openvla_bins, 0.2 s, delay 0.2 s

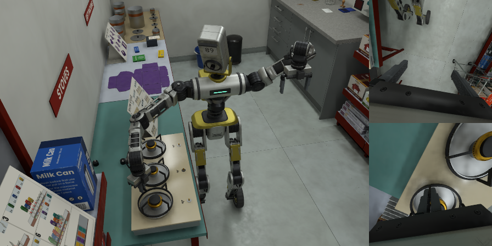R -203 319 1467, 6 79 61, 60 -52 61, 5. L 525 -162 1458, 6 79 61, 99 -13 6, 110. Base. Camera 1285, -6 -79 -61

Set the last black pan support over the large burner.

128 134 133 128 128 128 0 128 128 128 128 128 128 255 128 128 128
